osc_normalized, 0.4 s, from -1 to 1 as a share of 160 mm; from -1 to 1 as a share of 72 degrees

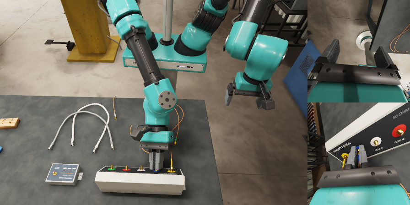R 793 47 65, 81 9 -58, -11 -95 -30, 7. L 566 314 149, 0 0 -100, 0 -100 0, 94. Camera 1048 82 633, -67 -10 -74, -14 99 -1

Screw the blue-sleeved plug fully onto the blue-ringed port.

[0.000, 0.000, 0.000, 0.421, 0.050, -0.305, 0.52, 0.000, 0.000, 0.000, 0.000, 0.000, 0.000, -1.00]
